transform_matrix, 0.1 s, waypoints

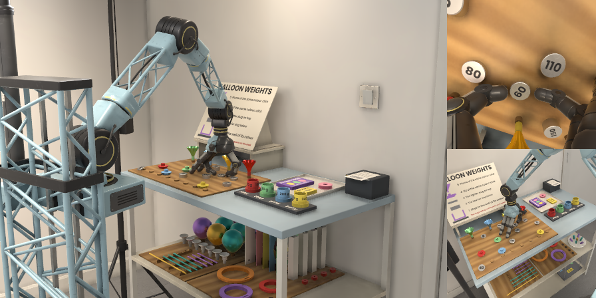R 771 21 11, 0 0 -100, -16 99 0, 43, tips 0 -35 157, 30 124 157, 0 32 159, -30 121 161. Camera -1036 -1296 584, 79 57 -20, 58 -81 -1
matrix: -0.987 -0.159 -0.001 0.771 -0.159 0.987 0.002 0.021 0.000 0.002 -1.000 0.011; gripper: 0.043; thumb: 0.000 -0.035 0.157; index: 0.030 0.124 0.157; middle: 0.000 0.032 0.159; ring: -0.030 0.121 0.161

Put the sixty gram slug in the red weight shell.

matrix: -0.986 -0.166 -0.004 0.771 -0.166 0.986 -0.004 0.021 0.005 -0.003 -1.000 0.010; gripper: 0.039; thumb: 0.000 -0.030 0.158; index: 0.030 0.125 0.157; middle: 0.000 0.029 0.160; ring: -0.030 0.125 0.157
